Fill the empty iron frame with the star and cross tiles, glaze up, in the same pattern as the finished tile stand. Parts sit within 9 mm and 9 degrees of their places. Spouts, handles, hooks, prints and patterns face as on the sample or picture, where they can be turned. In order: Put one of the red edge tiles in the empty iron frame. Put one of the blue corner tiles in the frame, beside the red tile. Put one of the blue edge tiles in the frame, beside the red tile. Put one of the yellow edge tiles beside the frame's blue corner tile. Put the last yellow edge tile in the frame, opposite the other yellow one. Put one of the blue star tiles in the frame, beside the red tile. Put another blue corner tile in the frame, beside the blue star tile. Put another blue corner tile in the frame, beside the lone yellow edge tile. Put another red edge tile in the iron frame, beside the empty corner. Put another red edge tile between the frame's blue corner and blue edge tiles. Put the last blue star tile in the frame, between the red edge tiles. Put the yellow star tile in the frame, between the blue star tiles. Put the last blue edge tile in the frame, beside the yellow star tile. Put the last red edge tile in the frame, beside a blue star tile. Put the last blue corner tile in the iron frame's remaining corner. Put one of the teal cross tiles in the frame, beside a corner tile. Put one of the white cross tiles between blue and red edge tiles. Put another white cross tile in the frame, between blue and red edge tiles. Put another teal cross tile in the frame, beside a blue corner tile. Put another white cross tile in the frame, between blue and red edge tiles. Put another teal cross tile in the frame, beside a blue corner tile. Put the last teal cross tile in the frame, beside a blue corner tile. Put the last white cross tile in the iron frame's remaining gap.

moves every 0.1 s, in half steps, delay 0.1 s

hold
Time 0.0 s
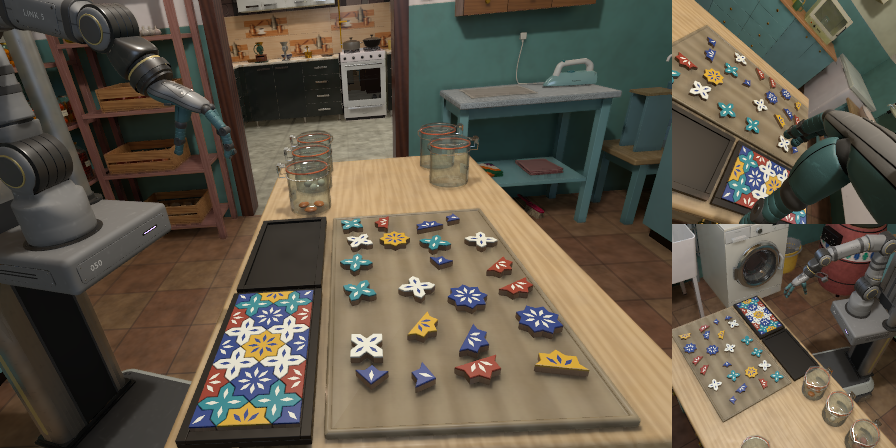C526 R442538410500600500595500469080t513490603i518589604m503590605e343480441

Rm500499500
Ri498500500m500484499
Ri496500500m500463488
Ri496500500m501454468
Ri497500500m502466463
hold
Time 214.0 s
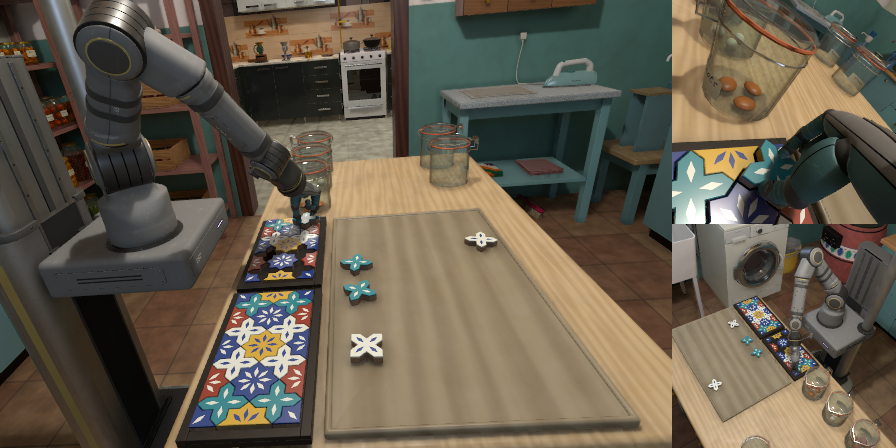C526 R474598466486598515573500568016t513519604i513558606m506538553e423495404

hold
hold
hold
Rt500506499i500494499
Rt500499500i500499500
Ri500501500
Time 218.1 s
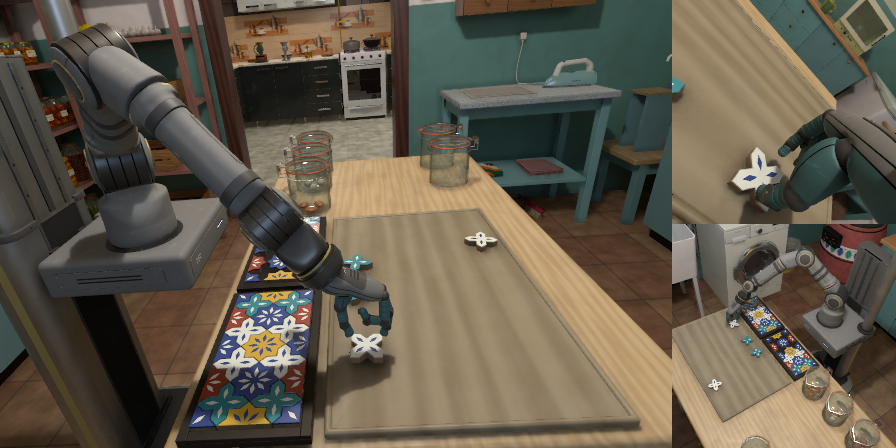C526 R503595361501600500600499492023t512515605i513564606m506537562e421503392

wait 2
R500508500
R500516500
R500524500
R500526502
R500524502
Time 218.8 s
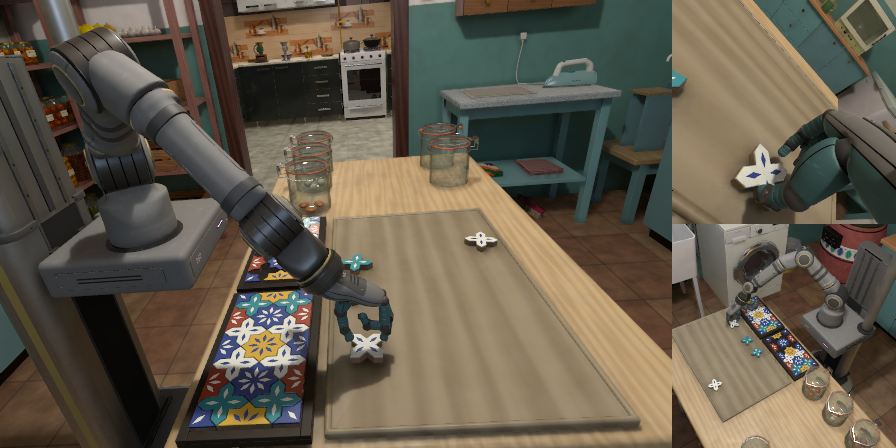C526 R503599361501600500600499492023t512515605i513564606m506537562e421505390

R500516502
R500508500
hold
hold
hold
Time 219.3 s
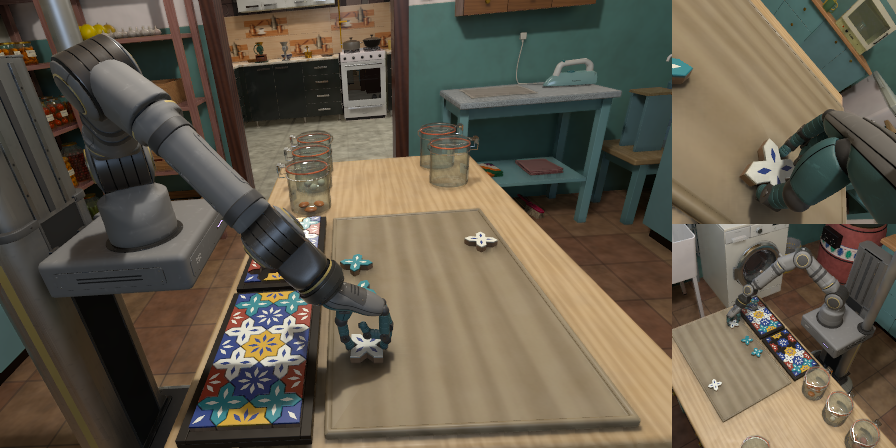C526 R502602361501600500600499492023t512515605i513564606m506537562e421506389

Rt500503500i500495500
Rt500505500i500493500
Rt500505500i500493500
Rt500505500i500492499
Rt501503499i501494498
Rt501508498i501491497m500500498
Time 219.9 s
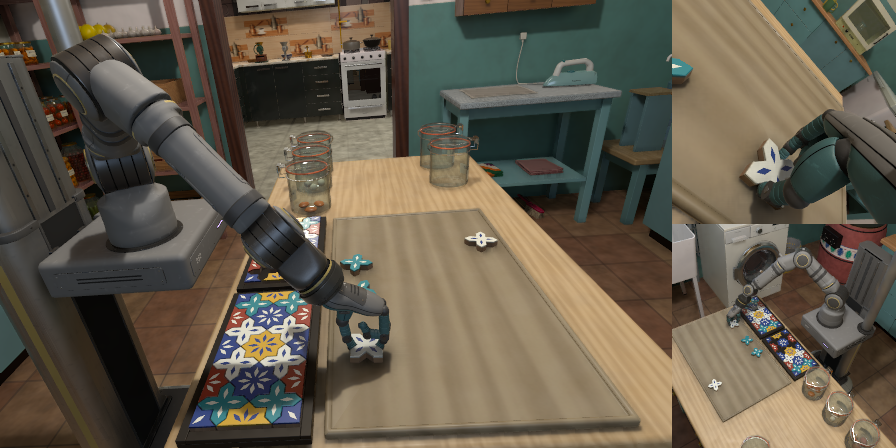C526 R502602361501600500600499492017t512518605i512558606m506537562e421506389

R500498500t501511498i502490498m500500497
R500490500i501491498
R500480500t500507499i501494499m500500497
R502468500t500505499i500495499
R499458506500498500500m500500497
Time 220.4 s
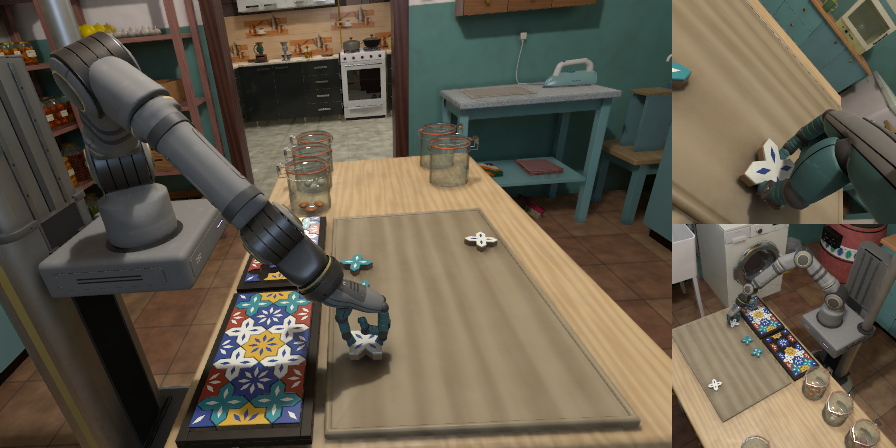C526 R502599361501600500600499492016t513518605i513558605m506537558e421505391

R488458531500490500500
R474466562500480500500t500507499i501493499
R462478592500468500500t500508498i501492498m500500499
R455486609500462500500t501509498i502491498m500501498
R452494616500460502500t501510498i502490498
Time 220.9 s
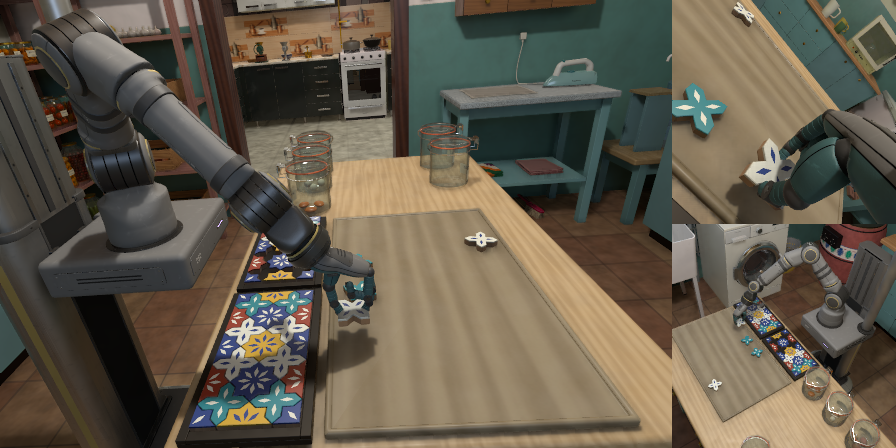C526 R496592376501600500600499510016t512518604i513557605m506537555e413497395

R453498618500460502500t501511498i502489497m500501498
R453500618500460502500
R451502618502460500500
R451504618502460500500
R452506616502460500500e482486514
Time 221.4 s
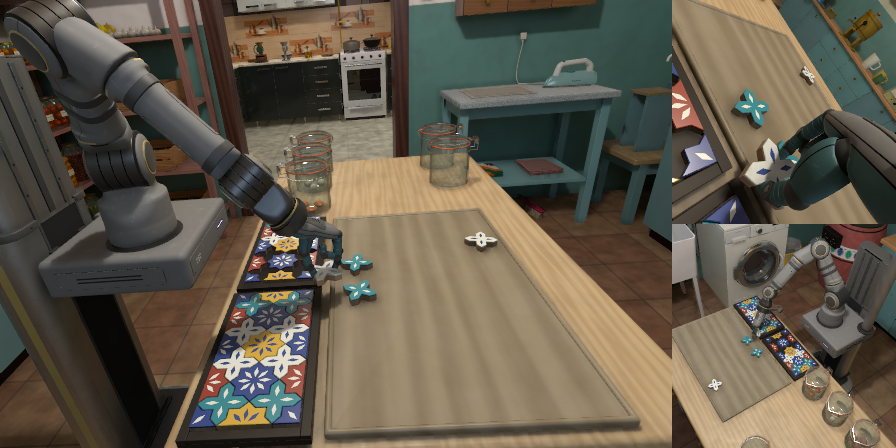C526 R486592401501600500593499537016t512518604i513557605m506538553e407492398

R454508616500460502500e491488514
R455510611500462502500e496494509
R459510598500466500500e498498502
R465512581502472500500e504502497
R477512556502480500500
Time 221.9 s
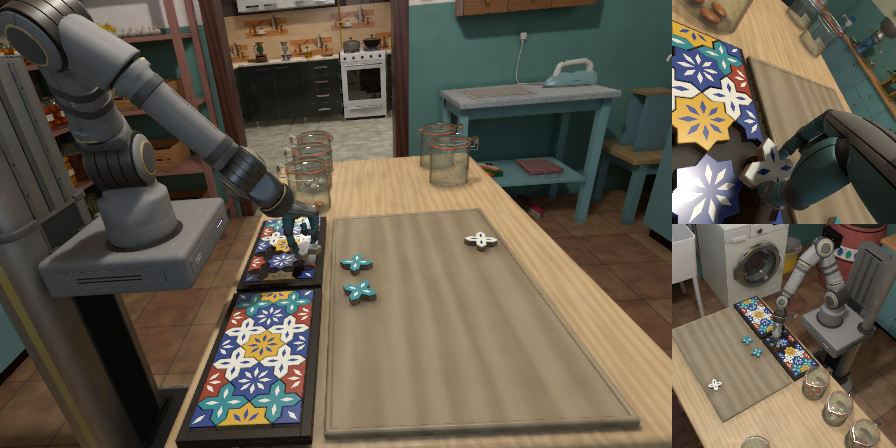C526 R476594426501600500578500563016t512518604i513557605m506538553e404490400

R486512533502488502500
R495508515
R499504506
hold
hold
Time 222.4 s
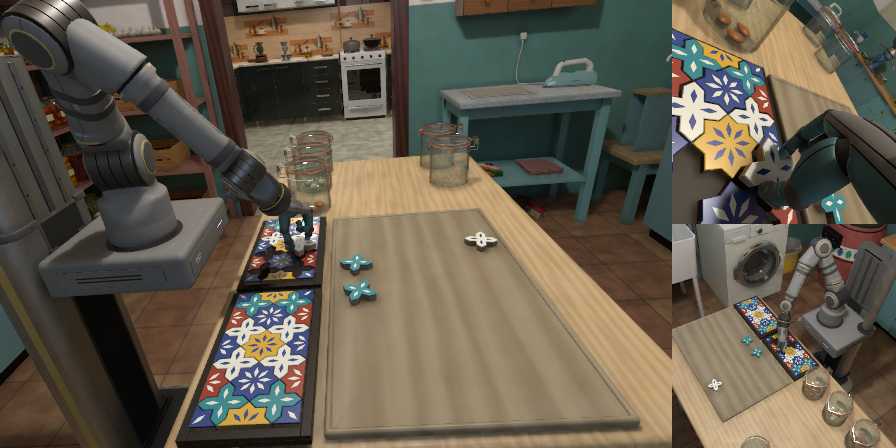C526 R473596433500600501573499568016t512518604i513557605m506538553e406491399

hold
R502502500
R502506500500502500500
R502508500
R500508500
R500508500
R500508500
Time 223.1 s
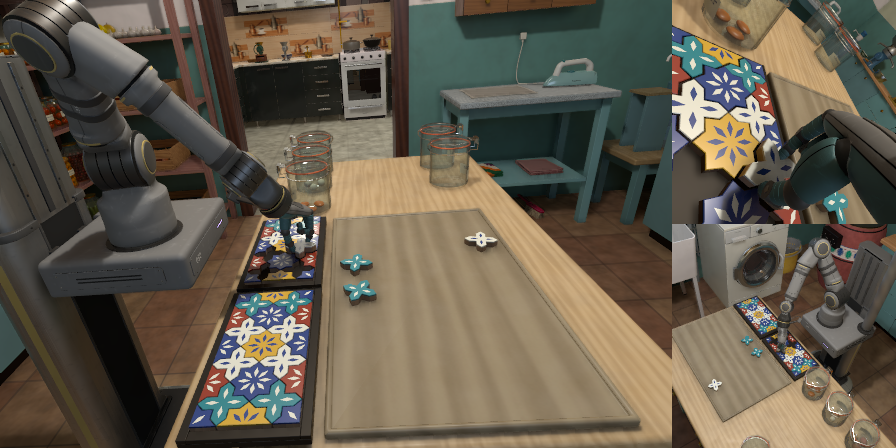C526 R474598433500600501574499568016t512518604i513557605m506538553e406492398

hold
hold
Rt502512498i501491498
hold
hold
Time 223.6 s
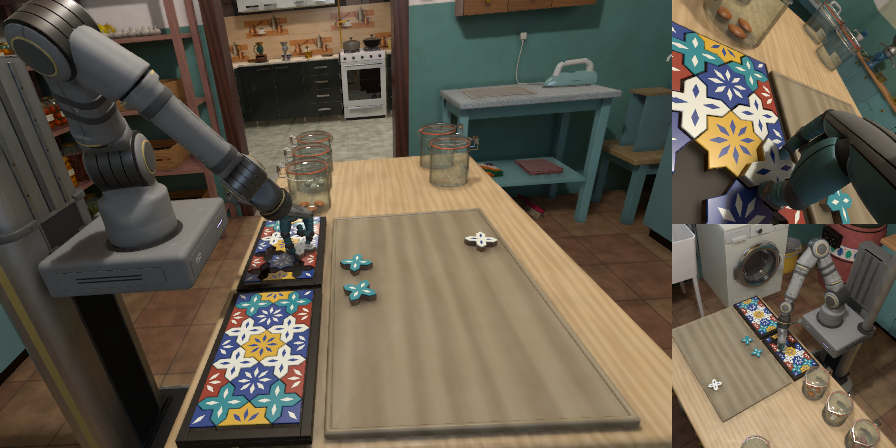C526 R474599433500600501574499568016t513518604i513557605m506538553e407493397

Rt500506499i500495499
Rt500499500i500499500
Ri500501500
Rt500498500
Rt500498500i501502500
Rt500497500i501502500
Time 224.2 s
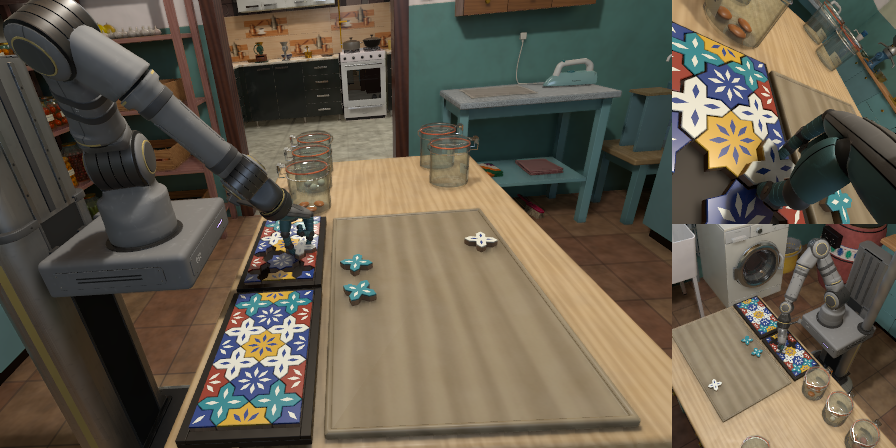C526 R474599433500600501574499568019t513516605i513559606m506538553e407493397

Rt500497500i500504500m500500501
Rt500499500m500499504
Rm500498506
Rm500499506
R502494500m499500505
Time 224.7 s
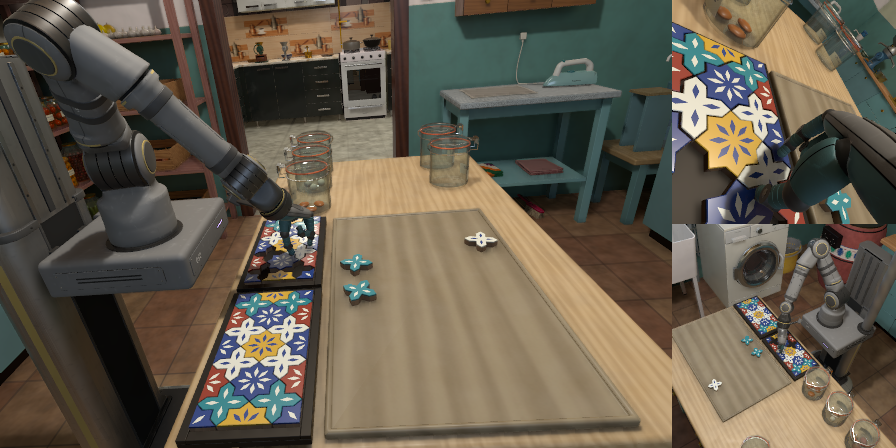C526 R474599433500600501574499568023t513514605i513563606m506537557e407493397

R502482500
R513468493500502500500m500500502
R531460483500506500500m500500501
R558464472500508500500
R580476461500512500500
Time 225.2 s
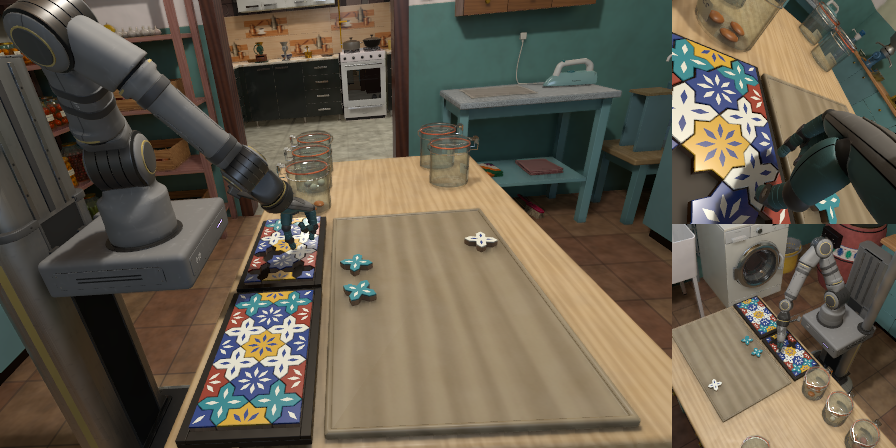C526 R476594432500600501575499567023t513514605i513563606m505537562e406490401

R593490456500512500500
R593502456500514500500
R582512461500512498500
R567518468498510498500
R548520476498508498500
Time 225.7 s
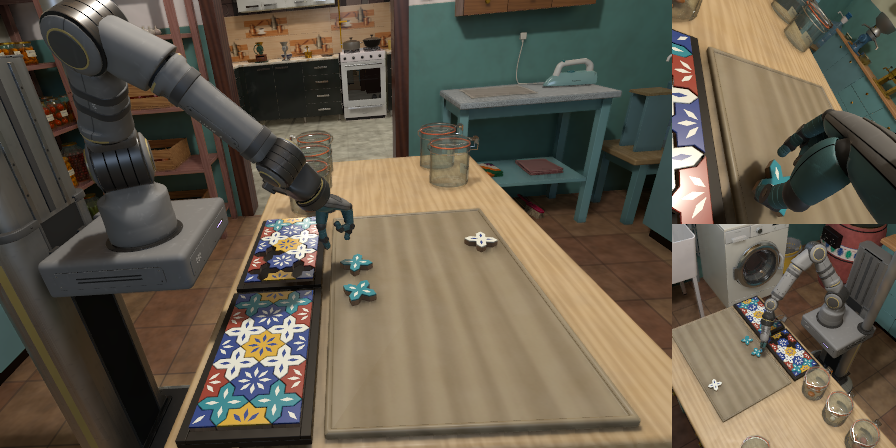C526 R495592422500600501581499559023t513514605i513563606m505537562e417493401

R530520486
R515514493
hold
R502502500
hold
